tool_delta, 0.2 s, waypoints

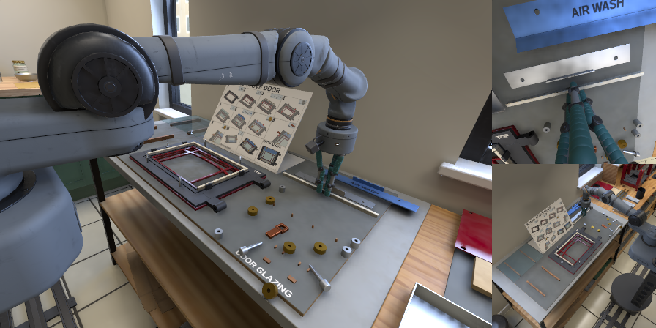R 262 358 616, 5 100 5, 97 -4 -25, 14. Base. Camera 385, 3 43 90, 100 -7 0

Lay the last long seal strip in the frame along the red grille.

R500499500500500500486 B500501500
